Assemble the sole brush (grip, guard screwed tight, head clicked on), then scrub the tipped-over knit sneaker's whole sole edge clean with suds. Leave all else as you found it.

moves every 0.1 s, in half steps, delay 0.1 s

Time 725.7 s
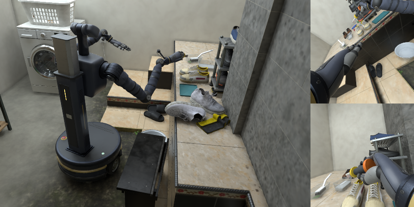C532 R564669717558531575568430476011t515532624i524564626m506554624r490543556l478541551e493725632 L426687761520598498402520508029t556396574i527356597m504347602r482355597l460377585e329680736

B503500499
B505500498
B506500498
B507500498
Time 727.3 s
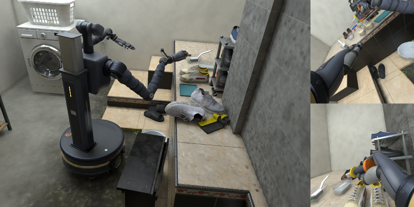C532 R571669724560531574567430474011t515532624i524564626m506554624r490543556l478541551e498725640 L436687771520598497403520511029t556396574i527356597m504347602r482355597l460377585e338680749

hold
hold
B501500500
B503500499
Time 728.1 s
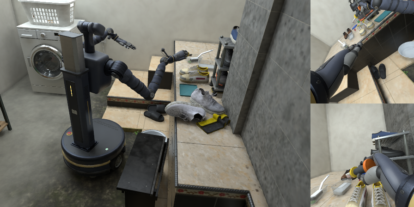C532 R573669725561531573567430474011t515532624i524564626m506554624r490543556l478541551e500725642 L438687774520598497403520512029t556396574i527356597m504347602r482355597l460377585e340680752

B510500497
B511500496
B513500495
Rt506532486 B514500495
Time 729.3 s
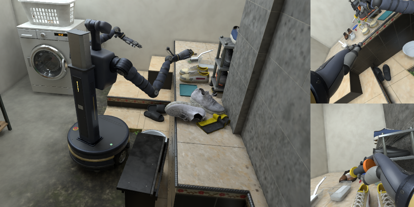C532 R585669734564531571566430471011t514533624i524564626m506554624r490543556l478541551e508725654 L452687787520598496403520516029t556396574i527356597m504347602r482355597l460377585e353680770

B516500495
B516500495
B515500495
B514500495
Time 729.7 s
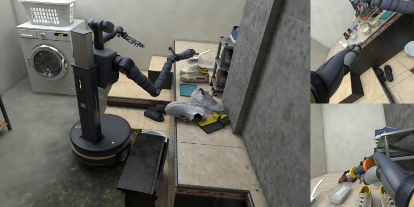C532 R590669737565531570565430470011t514533624i524564626m506554624r490543556l478541551e512725658 L457687793520598496404520517029t556396574i527356597m504347602r482355597l460377585e358680777

B513500496
Rt508532485 B512500496
B510500497
B509500497
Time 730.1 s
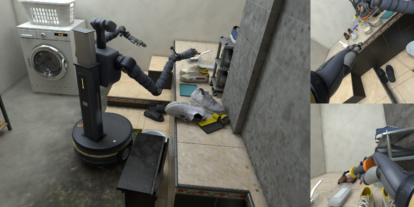C532 R594669739566531569565430469011t514533624i524564626m506554624r490543556l478541551e514725662 L462687797520598496404520518029t556396574i527356597m504347602r482355597l460377585e363680782

B508500498
B506500498
B504500499
B503500499
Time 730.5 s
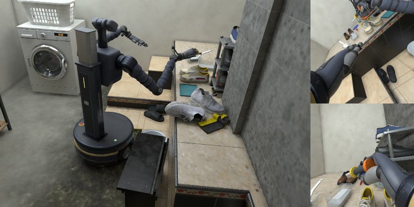C532 R596669741566531568565430469011t515533624i524564626m506554624r490543556l478541551e516725664 L465687800519598496404520519029t556396574i527356597m504347602r482355597l460377585e365680786

hold
hold
hold
hold
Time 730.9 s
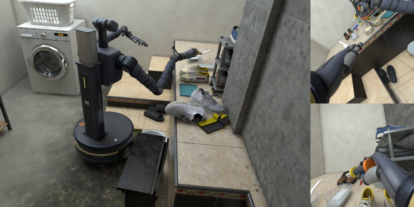C532 R597669741566531568564430469011t515533624i524564626m506554624r490543556l478541551e517725664 L465687800519598496404520519029t556396574i527356597m504347602r482355597l460377585e366680786

hold
hold
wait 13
R506502511496500501500
R513506523493500505500
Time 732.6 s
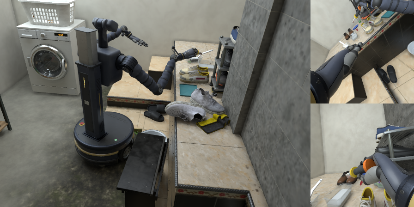C532 R597669741566531568564430469011t515533624i524564626m506554624r490543556l478541551e517725664 L465687800519598496404520519029t556396574i527356597m504347602r482355597l460377585e366680786

R523510543486502509500
R531516561481502511500
R537518569480502514500
R540520573478502515500
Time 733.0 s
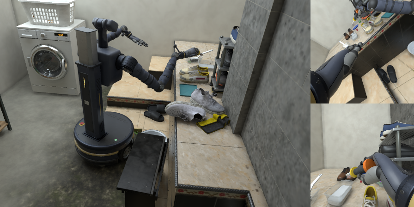C532 R601672750565541564568431475011t515533624i524564626m506554624r490543556l478541551e519720672 L465687800519598496404520519029t556396574i527356597m504347602r482355597l460377585e366680786

R540518573478502515500
R540520573478502515500e513430563
R539524569479502512500e510428560
R537530559481502511500
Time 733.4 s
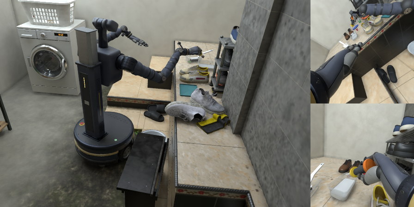C532 R610677766560558555575436485011t515533624i524564626m506554624r490543556l478541551e522706686 L465687800519598496404520519029t556396574i527356597m504347602r482355597l460377585e366679786

R529538543
R521544528
R520548518500500500500
R518546514
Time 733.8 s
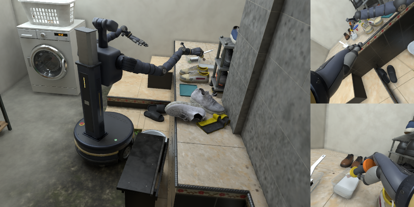C532 R617685776558566549578439490011t515533624i524564626m506554624r490543556l478541551e522696695 L465687800520598496404520519029t556396574i527356597m504347602r482355597l460377585e366680786

R513542512
R510540509
R509536507
R508530503
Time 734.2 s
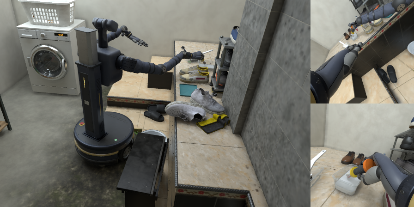C532 R620695778557566549579439490011t515533624i524564626m506554624r490543556l478541551e521694697 L465687800520598496404520519029t556396574i527356597m504347602r482355597l460377585e366680786

R503520503
R500512500
R504504499
R506500498t509532485
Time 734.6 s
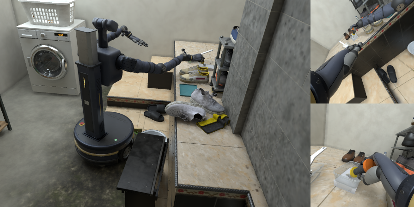C532 R621700779558566549578439490011t515533624i524564626m506554624r490543556l478541551e521693698 L465687800519598496404520519029t556396574i527356597m504347602r482355597l460377585e366680786

R498498501
R488498502
R496498500
R507500497
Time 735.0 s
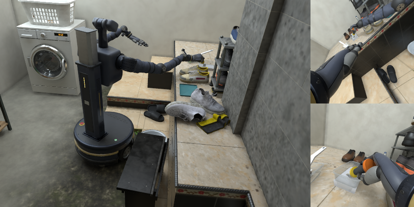C532 R621700779558566549578439490011t516532624i524564626m506554623r490543556l478541551e521693698 L465687800519598496404520519029t556396574i527356597m504347602r482355597l460377585e366680786

R502498499
R492500501
R497498499
R507498497
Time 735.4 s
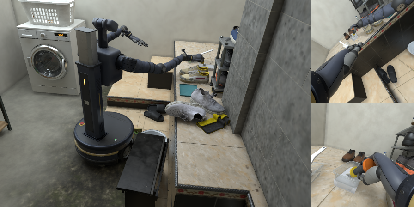C532 R621701779558566549578439490011t516532624i524564626m506554623r490543556l478541551e521693698 L465687800519598496404520519029t556396574i527356597m504347602r482355597l460377585e366680786

R502496499
R490500502
R494500502
R502498499
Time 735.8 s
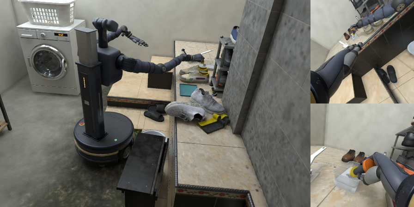C532 R621701779558566549578439490011t516532624i524564626m506554623r490543556l478541551e521694698 L465687800519598496404520519029t556396574i527356597m504347602r482355597l460377585e366680786

R504496499
hold
hold
hold
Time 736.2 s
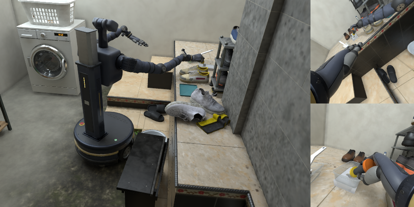C532 R621700779558566549578439490011t516532624i524564626m506554623r490543556l478541551e521693698 L465687800519598496404520519029t556396574i527356597m504347602r482355597l460377585e366680786

Rt506532485m501499500
hold
R500500500
R502500499
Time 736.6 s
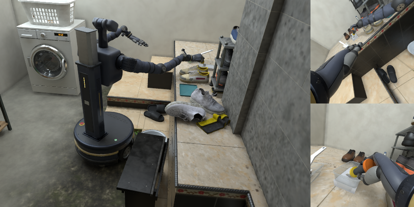C532 R621700779558566549578439490011t515533624i524564626m506554624r490543556l478541551e521693698 L465687800519598496404520519029t556396574i527356597m504347602r482355597l460377585e366680786

hold
hold
hold
R499492498
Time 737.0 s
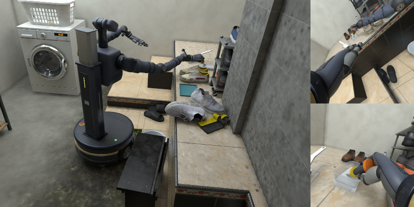C532 R621701779558566549579439490011t515533624i524564626m506554624r490543556l478541551e521693698 L465687800519598496404520519029t556396574i527356597m504347602r482355597l460377585e366680786

R497484499
R493470494
R488454492
R482442486
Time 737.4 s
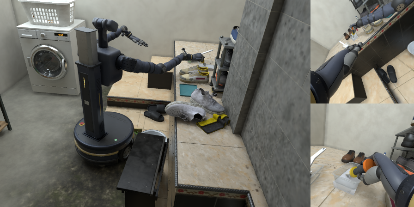C532 R621697779558566549578439490011t515533624i524564626m506554624r490543556l478541551e521693698 L465687800519598496404520519029t556396574i527356597m504347602r482355597l460377585e366680786

R476434481
R469434473
R462436467503498497500e508528469
R448448458509494490500
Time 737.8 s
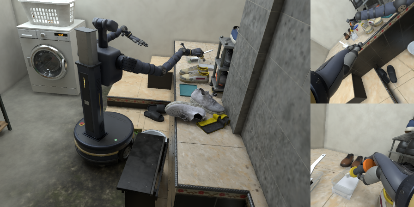C532 R616684774558566549578439489011t515533624i524564626m506554624r490543556l478541551e522697694 L465687800519598496404520519029t556396574i527356597m504347602r482355597l460377585e366680786

R435460446513492484500
R428468439517490483500
R428470439517490483500
R429472441517490483500
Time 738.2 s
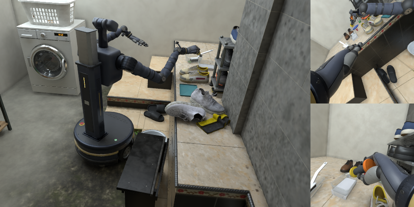C532 R603674764561555557573432488011t515533624i524564626m506554624r490543556l478541551e521711682 L465687800519598496404520519029t556396574i527356597m504347602r482355597l460377585e366679786

R435472446515490484500e491544435
R453480460510492488500
R471486475508494493500
R485494489
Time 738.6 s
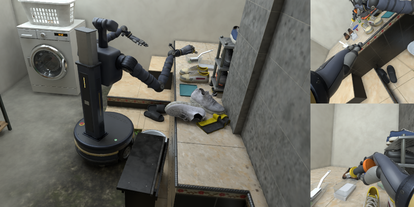C532 R589668752562541567565426485011t515533624i524564626m506554624r490543556l478541551e519721669 L465687800520598496404520519029t556396574i527356597m504347602r482355597l460377585e366680786

hold
hold
hold
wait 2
B499500500
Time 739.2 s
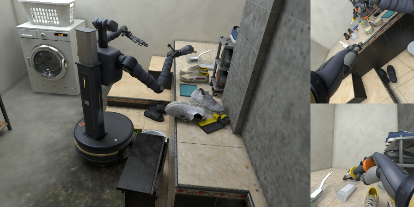C532 R587667751561539568565426485011t515533624i524564626m506554624r490543556l478541551e518722667 L465687800520598496404520519029t556396574i527356597m504347602r482355597l460377585e366679786

B497500500
B495500500
B494500500
B494500500
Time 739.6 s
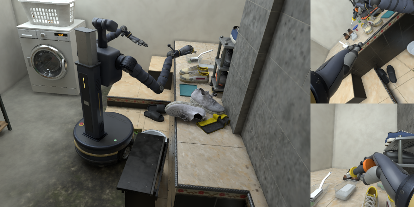C532 R587667750562539568565426485011t515533624i524564626m506554624r490543556l478541551e518722666 L465687799519598496404520519029t556396574i527356597m504347602r482355597l460377585e365679785

B493500500
B491500500
B490500500
B490500500
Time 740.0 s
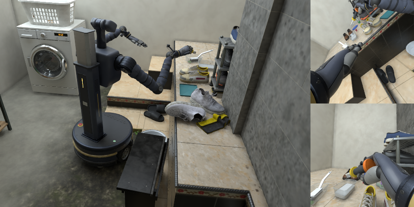C532 R585667747562539568565426485011t515533624i524564626m506554624r490543556l478541551e516722664 L463687796519598496404520519029t556396574i527356597m504347602r482355597l460377585e364679783

B490500500
B490500500
B490500500
B490500500
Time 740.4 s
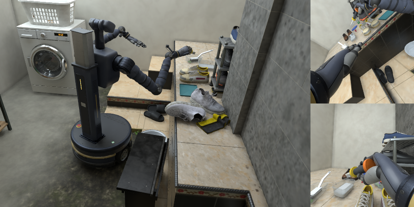C532 R583667743562539568565426485011t515533624i524564626m506554624r490543556l478541551e514722660 L461687792519598496404520519029t556396574i527356597m504347602r482355597l460377585e362679779

B490500501
B491500501
B492500500
B494500500
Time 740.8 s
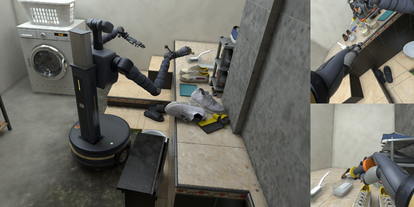C532 R580667740561539568565425485011t515533624i524564626m506554624r490543556l478541551e512722656 L458687789520598496404520519029t556396574i527356597m504347602r482355597l460377585e359679775

B495500500
B496500500
B497500500
hold
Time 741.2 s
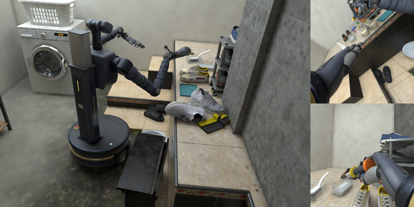C532 R579667738561539568565425485011t515533624i524564626m506554624r490543556l478541551e511722654 L457687787520598496404520519029t556396574i527356597m504347602r482355597l460377585e358679773

hold
B498500500
B497500500
B496500500
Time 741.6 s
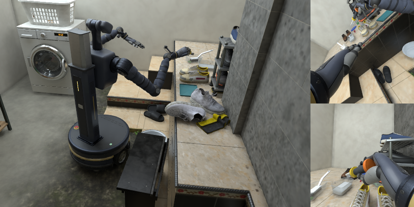C532 R579667737561540568565426485011t515533624i524564626m506554624r490543556l478541551e510722654 L457687786519598496404520519029t556396574i527356597m504347602r482355597l460377585e358679772

B494500500
B493500500
B492500500
B491500500
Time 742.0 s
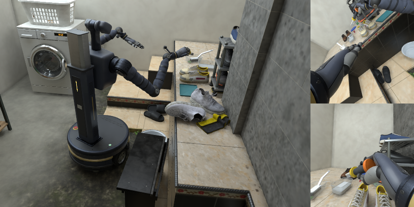C532 R578667735561539568565425485011t515533624i524564626m506554624r490543556l478541551e509722652 L456687784520598496404520519029t556396574i527356597m504347602r482355597l460377585e356679770

B490500500
B490500500
B490500500
B490500500
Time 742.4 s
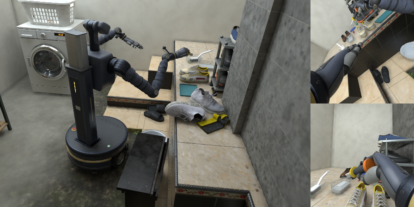C532 R576667731561539568565426485011t515533624i524564626m506554624r490543556l478541551e507722648 L453687780520598496404520519029t556396574i527356597m504347602r482355597l460377585e354679767

B490500500
B490500500
B490500500
B491500500
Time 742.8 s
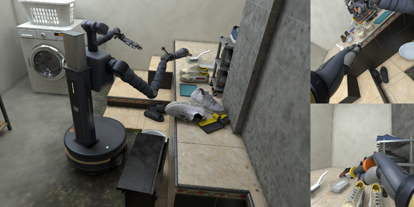C532 R574667728561539568565426485011t515533624i524564626m506554624r490543556l478541551e505722644 L451687776520598496404520519029t556396574i527356597m504347602r482355597l460377585e352679763

B492500500
B493500500
B495500500
B496500500
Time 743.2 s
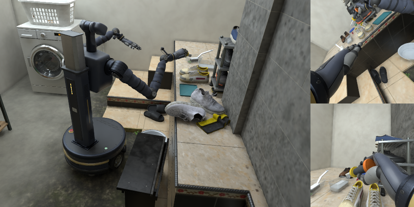C532 R572667725561539568565426485011t515533624i524564626m506554624r490543556l478541551e503722641 L450687774520598496404520519029t556396574i527356597m504347602r482355597l460377585e350679760

B497500500
hold
hold
B499500500
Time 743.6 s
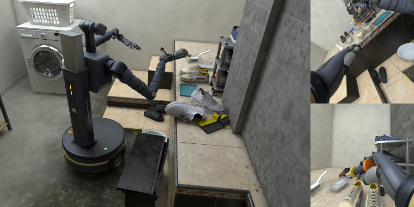C532 R571667724561539568565425485011t515533624i524564626m506554624r490543556l478541551e502722640 L449687773520598496404520519029t556396574i527356597m504347602r482355597l460377585e350679759

B497500500
B495500500
B494500500
B494500500
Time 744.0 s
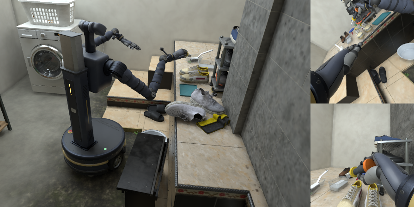C532 R571667722561539568565426485011t515533624i524564626m506554624r490543556l478541551e502722639 L448687771519598496404520519029t556396574i527356597m504347602r482355597l460377585e349679758

B493500500
B491500500
B490500500
B490500500
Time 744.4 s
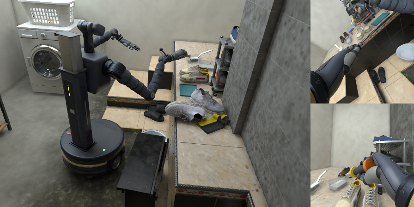C532 R569667720561539568565426485011t515533624i524564626m506554624r490543556l478541551e500722636 L447687768519598496404520519029t556396574i527356597m504347602r482355597l460377585e348679755

B490500500
B490500500
B490500500
B490500500
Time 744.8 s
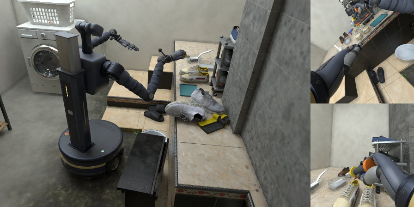C532 R567667716561539568565426485011t515533624i524564626m506554624r490543556l478541551e498722632 L444687765520598496404520519029t556396574i527356597m504347602r482355597l460377585e345679751

B490500500
B491500500
B492500500
B493500500
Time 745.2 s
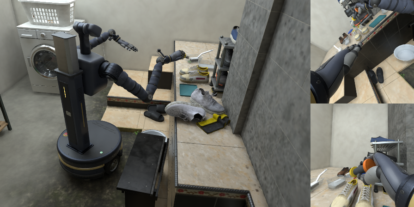C532 R565667712561539568565425485011t515533624i524564626m506554624r490543556l478541551e496722629 L442687761520598496404520519029t556396574i527356597m504347602r482355597l460377585e343679748

B494500500
B495500500
B497500500
B498500500
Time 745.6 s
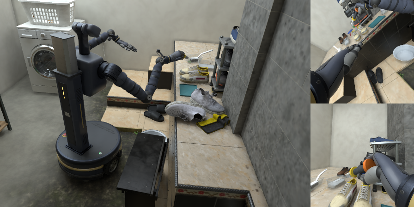C532 R563667710561539568565426485011t515533624i524564626m506554624r490543556l478541551e495722626 L441687759520598496404520519029t556396574i527356597m504347602r482355597l460377585e342679745

hold
hold
B498500500
B496500500
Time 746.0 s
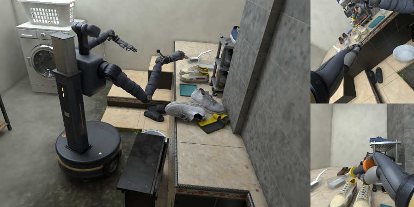C532 R563667710561539568565426485011t515533624i524564626m506554624r490543556l478541551e494722626 L441687759520598496404520519029t556396574i527356597m504347602r482355597l460377585e342679745

B495500500
B494500501
B492500501
B491500500
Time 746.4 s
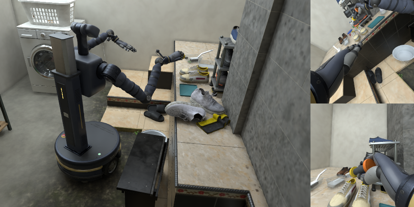C532 R562667708561540568565426485011t515533624i524564626m506554624r490543556l478541551e493722624 L440687757519598496404520519029t556396574i527356597m504347602r482355597l460377585e340679743

B491500500
B490500500
B490500500
B490500500
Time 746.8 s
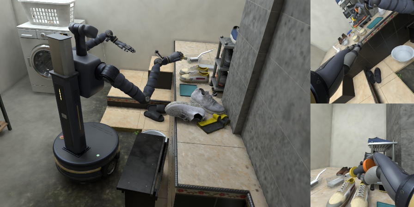C532 R560667704561540568565426485011t515533624i524564626m506554624r490543556l478541551e491722621 L437687753519598496404520519029t556396574i527356597m504347602r482355597l460377585e338679739

B490500500
B490500500
B490500500
B491500500
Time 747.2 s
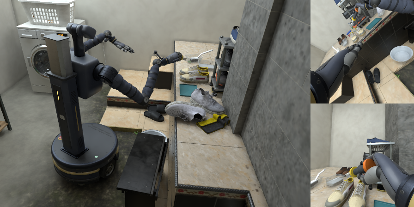C532 R558667700561539568565426485011t515533624i524564626m506554624r490543556l478541551e489722617 L435687749520598496404520519029t556396574i527356597m504347602r482355597l460377585e336679735

B492500500
B493500500
B494500500
B495500500
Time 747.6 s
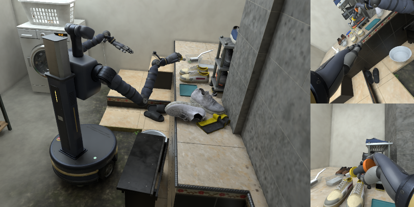C532 R556667697561539568565426485011t515533624i524564626m506554624r490543556l478541551e487722614 L433687746520598496404520519029t556396574i527356597m504347602r482355597l460377585e334679732

hold
B498500500
hold
hold
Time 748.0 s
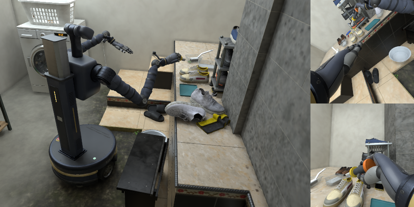C532 R555667696561540568565426485011t515533624i524564626m506554624r490543556l478541551e486722612 L433687745519598496404520519029t556396574i527356597m504347602r482355597l460377585e334679731

B498500500
B496500500
B494500500
B493500500
